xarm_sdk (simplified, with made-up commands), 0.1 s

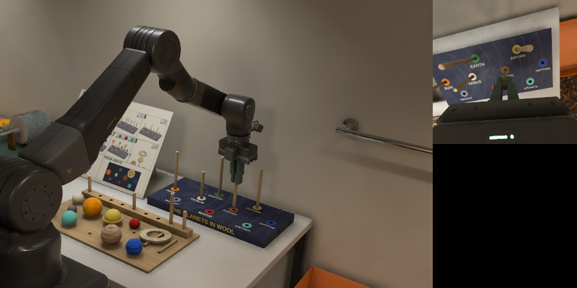R 760 -95 132, 9 -1 -100, -15 -99 0, 9. Base. Camera -483 -713 731, 82 46 -34, 51 -86 7
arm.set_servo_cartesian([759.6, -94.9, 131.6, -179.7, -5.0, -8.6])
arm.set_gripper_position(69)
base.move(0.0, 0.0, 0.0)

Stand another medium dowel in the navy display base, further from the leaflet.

arm.set_servo_cartesian([759.6, -95.5, 129.3, -179.7, -5.0, -8.6])
arm.set_gripper_position(1)
base.move(0.1, 0.0, 0.0)
